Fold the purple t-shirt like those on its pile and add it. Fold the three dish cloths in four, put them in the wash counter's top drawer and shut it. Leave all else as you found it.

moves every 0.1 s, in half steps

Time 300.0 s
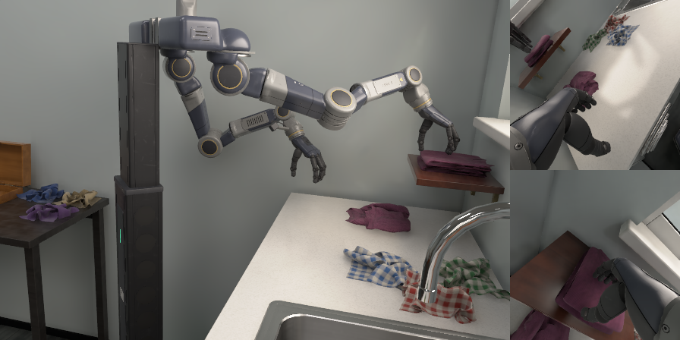C515 R644566597500600500597500477064t515507625i521586626m504586625r488587622l472589609e555534559 L547602629499600500422499563078t515500624i521407626m504407625r487406622l473407608e461583664

R500498500m500501500
hold
hold
R494492501t500503500i500497500m500496500r500496500l500497500 L496498502t500494500i500502499m500504500r500503500l499505501
R492482502t500504500i500491500m500495500l500490500 L497498504t500486500i500510499m500512500r500511500l499513501
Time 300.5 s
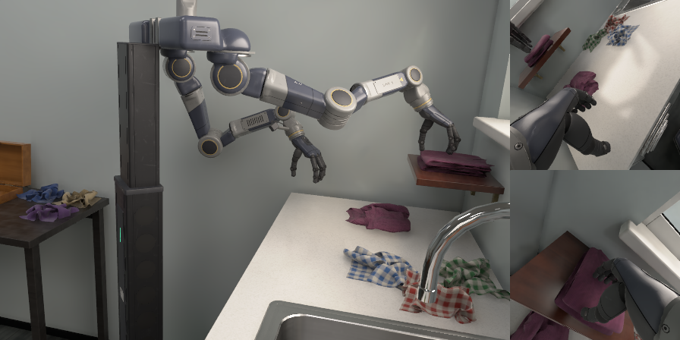C515 R644565597500600500597500477063t515508625i521586626m504586625r488586622l472588610e555534559 L547602629499600500422499563076t515499624i521408626m504408625r487407622l473409609e462583664

R490464503500498500500t500504500i500496500m500495500r500495500l500494500 L499496507t500487500i500511500m500512500r500511500l499512501
R487452504500494500500t500504500i500496500m500495500r500495500l500497499 L498494510t500488500i500513500m500512500r500511500l500508499
R480456505500490500500t500504500i500497500m500495500r500495500l500499500 L499492512t500497500i500503500m500501500l500499499
R476466505502486499500t500504500e499496480 L500490513500498500500t501485498i500508499m500503499r500506500l500500499
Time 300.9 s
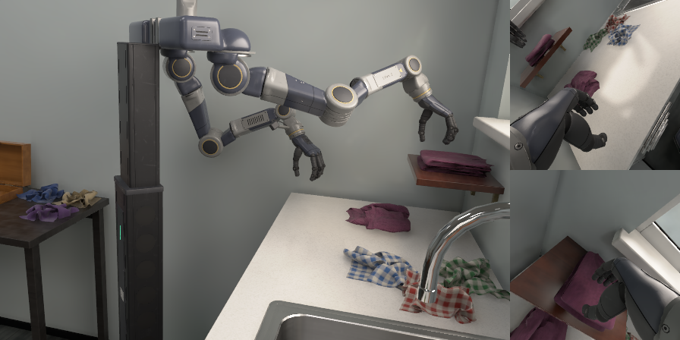C515 R642557598500600500598500481051t515513625i521579626m504579625r488580622l472581609e556531558 L548601631499600500422499563048t515484624i521421625m504421625r487420622l472422609e462583664

R465482506502480499500t500501500i500499500m500499500l500499500 L501490515500494500500t500498500i500505500m500505500r500505500l500502500
R454496507500472500500t500506499i500496499m500498500 L499490516499492498500t500499500m500504500
R445504507498468501500t500502500i500500499m499500500 L497488517499492498500t500501501i500500501m500500501
R439504508500468500500i500501500 L495486516500492500500t501485497i500507499m500502499
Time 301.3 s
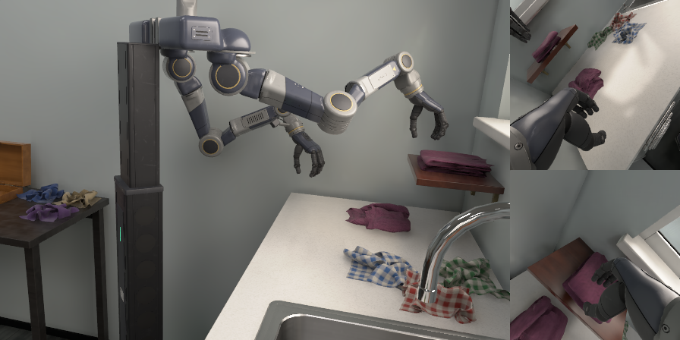C515 R633556599500600500600500500043t515518624i521575625m504577625r488578622l472580609e554537550 L548599635499600500419500559040t515480624i521426625m504424625r487425622l472423609e462583665

R436508509500470500500m500501500 L495486516500490500500t500501500i500501500m499500500
R434510510500470500500 L495488518502490499500i500499500m500502500
R432510511501468502500e481530469 L495488518502492499500
R431512509501468502500e481528469 L495486516500492500500t500503501
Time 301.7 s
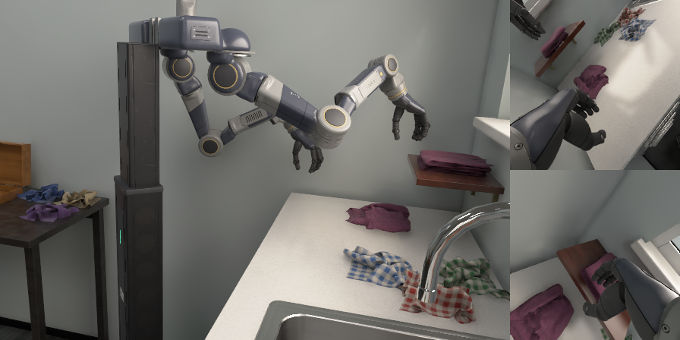C515 R619558601500600500597500524046t515517625i521578625m504577625r488578622l472580609e549545542 L548596638500600500415499553039t515480624i521426625m504426625r487425622l472424609e461583665

R436514509500470500500 L495486513499492498500
R441516511500470500500 L495486513499492498500
R448516512500470500500 L495486513500490500500
R452520512500468500500 L497484512500490500500
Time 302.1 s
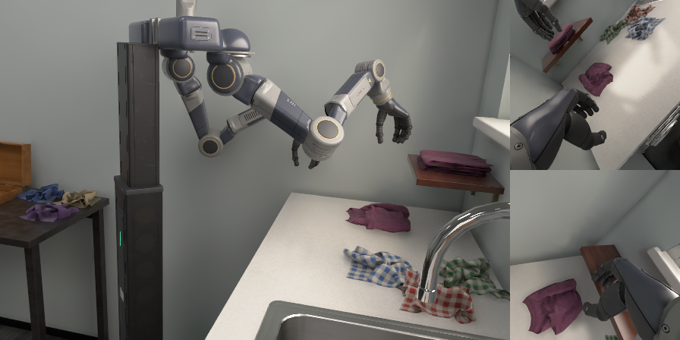C515 R607562603501600500589499546046t515517625i521578625m504578625r488578622l472580609e544552537 L547594641500600500412500547040t515480625i521426625m504426625r487425622l472424609e461583666

R455528513498468501500 L497484512500490500500
R457536512499470503500 L497484512500490500500
R459542511501470502500 L497484512500490500500
R461546512500470500500 L497484512500490500500
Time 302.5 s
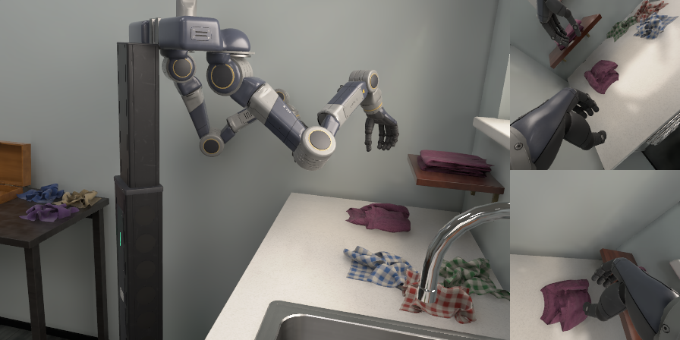C515 R598569606500600500576500565046t515517625i521578625m504578625r488578622l472580609e539559535 L547590644500600500409500541039t515480625i521426625m504426625r487425622l472424609e462583666

R463550511500470500500 L496484511500490500500
R466548512500472500500e474524493 L497484508500490500500
R474542511500478500500e479518494 L497486508500492500500
R479534508500482500500e486514498 L498490505502494499500
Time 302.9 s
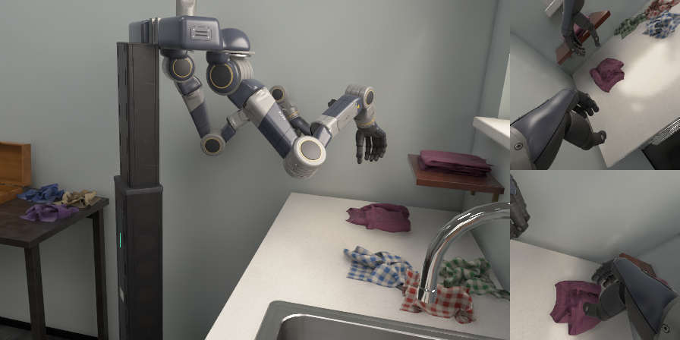C515 R591580608500600500561500579046t515517625i521578625m504578625r488578622l472580609e533564534 L547587646500600500406500534039t515480625i521426625m504426625r487425622l472424609e463582666

R485522505500488500500 L497494504
R490512503500494500500 L496494502500498500500
hold
hold
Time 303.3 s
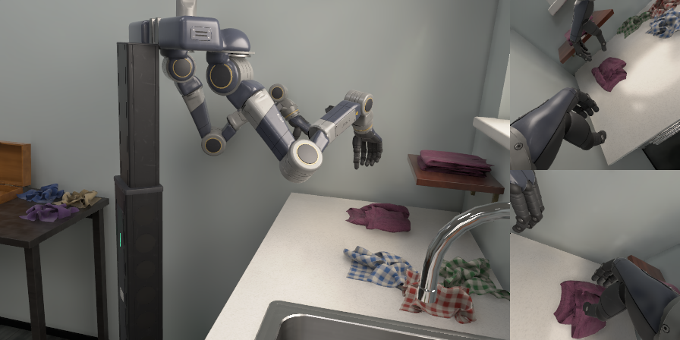C515 R589584609500600500556500583046t515517625i521578625m504578625r488578622l472580609e531566534 L547586646500600500405500532039t515480625i521426625m504426625r487425622l472424609e463582666

hold
hold
hold
R498500501
hold
R498498501
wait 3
R495498504500498500500 L495500504 B500500499
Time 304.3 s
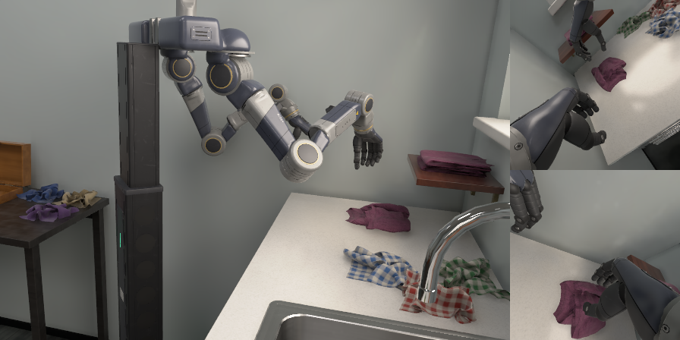C515 R590584609500600500556500583046t515517625i521578625m504578625r488578622l472580609e532566534 L547586646500600500405500532039t515480625i521426625m504426625r487425622l472424609e463582666

R496498511 L495500509 B499499496
R497498517500498500500 L494498514500498500500 B499499493
R496498524500496500500 L491498518500496500500 B499498491
R496498529502494499500 L491498522500494500500 B498498489
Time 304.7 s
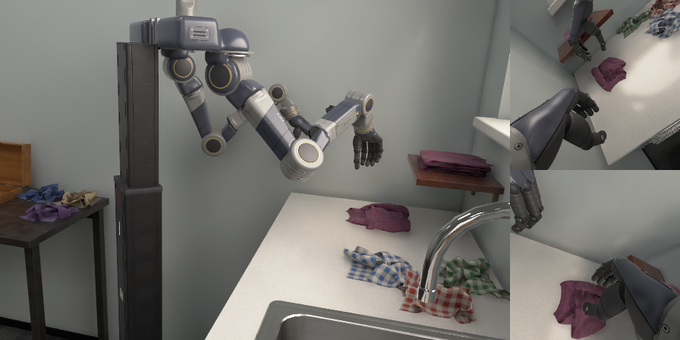C515 R590584609500600500556500583046t515517625i521578625m504578625r488578622l472580609e532565533 L547586646500600500405500532039t515480625i521426625m504426625r487425622l472424609e464583666

R497500535502494499500 L491500527500494500500 B497497487
R495498540500494500500 L488498530500494500500 B497497485
R493498546500494500500 L485498534500494500500 B497497483
R495498549500494500500 L484500537500492500500 B497497481
